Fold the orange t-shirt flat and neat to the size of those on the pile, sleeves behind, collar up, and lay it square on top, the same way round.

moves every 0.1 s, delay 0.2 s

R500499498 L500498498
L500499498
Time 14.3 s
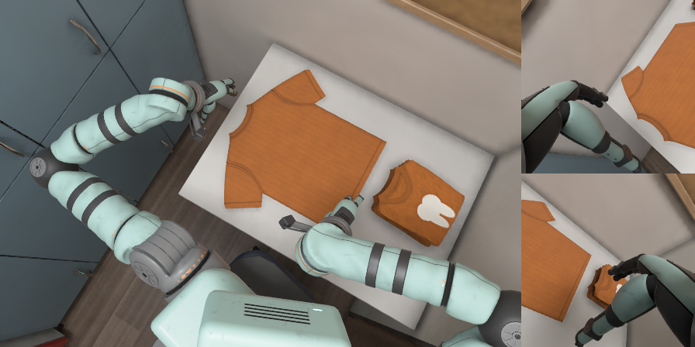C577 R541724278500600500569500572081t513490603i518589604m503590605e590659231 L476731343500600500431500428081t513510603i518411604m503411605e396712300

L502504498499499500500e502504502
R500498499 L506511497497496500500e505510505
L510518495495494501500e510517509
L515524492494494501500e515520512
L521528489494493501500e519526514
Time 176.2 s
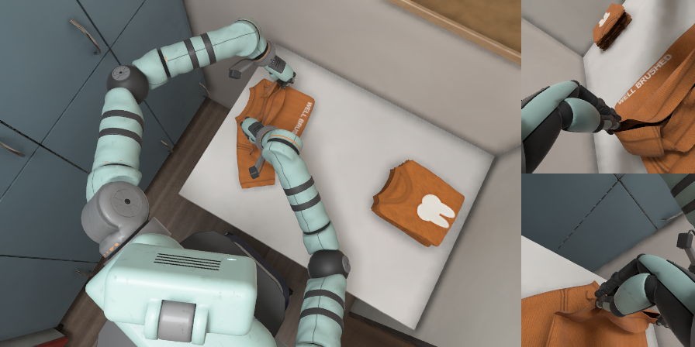C577 R495766336497600509441491580000t511532604i518540605m503539605e537748251 L516766373508600505407505537000t513462605i519457606m504464603e427718349

hold
hold
R500497498 L500497498
R503492496e508496501 L503493496
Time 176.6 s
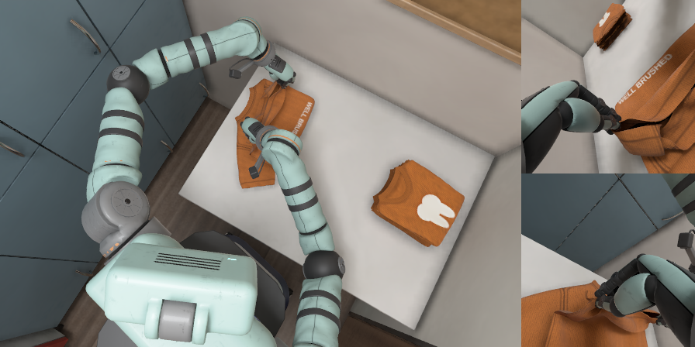C577 R495766337498600510441491580000t511532604i518540605m503539605e537748251 L516766374508600505407505537000t513462605i519457606m504464603e427718349

R507487493e518491502 L507489494501499500500
R510484491500499500500e523488501 L510486493
R512482490e525486501 L512484492
R513481488500498500500e526484500 L514482491501499499500
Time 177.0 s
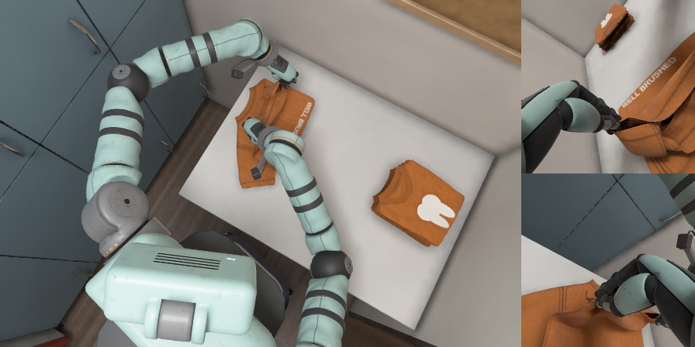C577 R498761334498599510441491580000t511532604i518540605m503539605e543745251 L519762372508599506407505537000t513462605i519457606m504464603e429716349

R515481487e528482499 L514482490501499498500
R517481486499498499500e531478498 L516483489501499498500
R518482486e531477496 L517485488500499498500
R520485486500498500500e526483492 L519485488500499498500
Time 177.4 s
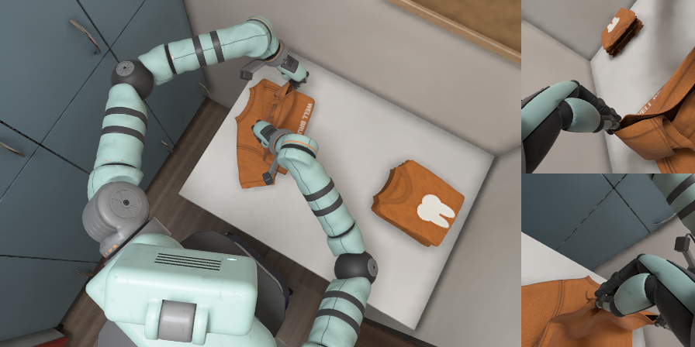C577 R504754329499600509439492579000t511532604i518540605m503539605e556737250 L525755368510599507407506535000t513462605i519457606m504464603e432713350

R521487485500498500500 L520488487501499498500
R522490484499498500500 L521492486501499498500
R523494485499498499500 L521495486501499498500
R523498486498498499500 L521498487500498497500e515500499
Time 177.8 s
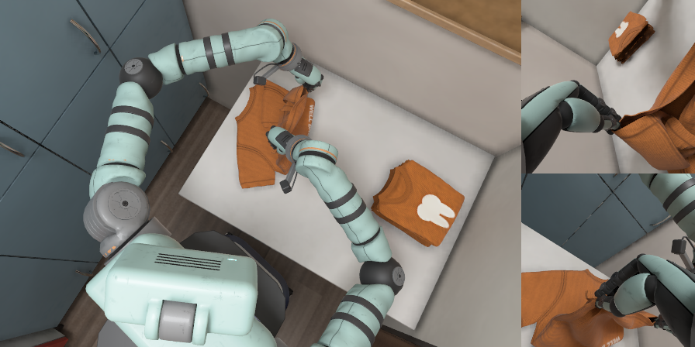C577 R513749323499600509437492577000t511532604i518540605m503539605e567732245 L534751363512599508406509534000t513462605i519457606m504464603e438712350

R523501486498499499500 L521501487500497496500
R523504486498499498500 L521503488500497496500
R523507486498499498500 L520505487499497497500
R522509487498499498500 L519507488499497497500
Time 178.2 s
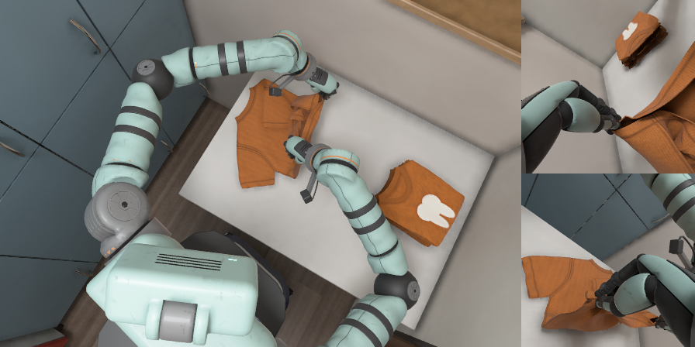C577 R524749317501600507435495576000t511532604i518540605m503539605e573732238 L544752358517598508406513531000t513462605i519457606m504464603e444713349

R521511487498499498500 L519509489500497496500
R520513488498499499500e505508486 L518511489500498497500
R518513490498499499500e503509487 L516512490500498497500
R516514491498500498500 L514511491500498497500
